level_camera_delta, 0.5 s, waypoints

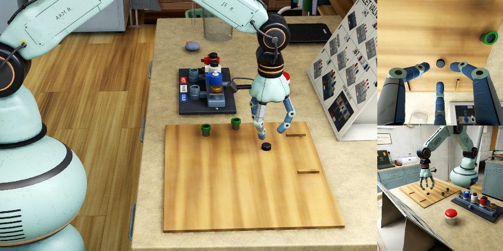R 181 767 1311, 0 100 0, 48 0 88, 48, tips 0 -32 146, 28 16 146, -28 16 147. Base. Camera 1697, -1 50 87, 100 2 0

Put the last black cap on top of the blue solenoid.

R500510500500500500501t500500500i501500500m500500500 B500500500
